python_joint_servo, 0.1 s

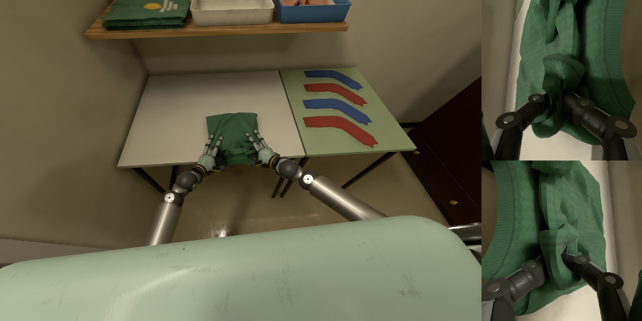R joints 3 38 -37 103 -6 -17 49, 571 -109 793, 75 50 -43, 50 1 87, 2, tips 0 -17 143, 23 89 140, 0 3 145, -23 92 138. L joints -9 5 -11 102 -24 -26 20, 564 44 792, 75 -50 -43, -50 0 -87, 1, tips 0 10 143, 23 -88 140, 0 -9 147, -23 -93 137. Torso joints 746. Base. Head -6 59. Camera 121 -8 1457, 51 -6 -86, -11 -99 0
right.servo_j([0.060, 0.655, -0.654, 1.794, -0.112, -0.296, 0.860])
right.gripper.move(0.002)
right.move_thumb(0.000, -0.017, 0.143)
right.move_index(0.023, 0.089, 0.140)
right.move_middle(0.000, 0.003, 0.145)
right.move_ring(-0.023, 0.092, 0.138)
left.servo_j([-0.154, 0.090, -0.188, 1.776, -0.416, -0.458, 0.351])
left.gripper.move(0.001)
left.move_thumb(0.000, 0.010, 0.143)
left.move_index(0.023, -0.088, 0.140)
left.move_middle(0.000, -0.009, 0.147)
left.move_ring(-0.023, -0.093, 0.137)
torso.move(0.746)
base.move(0.000, 0.000, 0.000)
head.move(-0.110, 1.026)

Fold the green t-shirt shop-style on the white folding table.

right.servo_j([0.060, 0.656, -0.651, 1.792, -0.115, -0.287, 0.868])
right.gripper.move(0.022)
right.move_thumb(0.000, -0.020, 0.146)
right.move_index(0.023, 0.103, 0.129)
right.move_middle(0.000, 0.022, 0.147)
right.move_ring(-0.023, 0.102, 0.129)
left.servo_j([-0.152, 0.089, -0.188, 1.782, -0.421, -0.474, 0.360])
left.gripper.move(0.019)
left.move_thumb(0.000, 0.020, 0.145)
left.move_index(0.023, -0.101, 0.131)
left.move_middle(0.000, -0.018, 0.146)
left.move_ring(-0.023, -0.102, 0.129)
